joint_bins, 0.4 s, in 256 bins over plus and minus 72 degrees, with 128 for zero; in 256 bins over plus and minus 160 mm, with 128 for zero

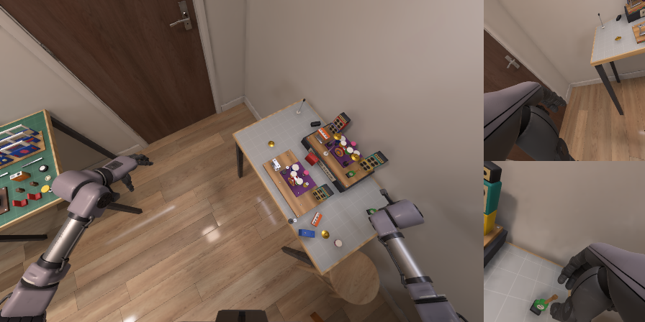R joints -24 44 96 3 -68 94, 308 -606 920, 0 0 -100, 25 -97 0, 29, tips 15 25 125, 22 69 126, 5 69 125, -11 40 66, -27 37 59. L joints -15 50 120 47 -58 1, 419 392 1030, 0 0 -100, -93 37 0, 96, tips 15 12 123, 26 -105 124, 5 -106 125, -16 -106 122, -40 -102 103. Torso joints 780. Base. Head 0 69. Camera 216 0 1707, 36 0 -93, 0 -100 0

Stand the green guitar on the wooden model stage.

127 129 128 129 129 129 78 128 128 128 128 128 128 128 128 128 128 128 128 128 128 128 128 128 128 128 128 128 255 128 128 128 128 128 128 128 128 128 128 128 128 128 128 128 128 128 128 128 128 128
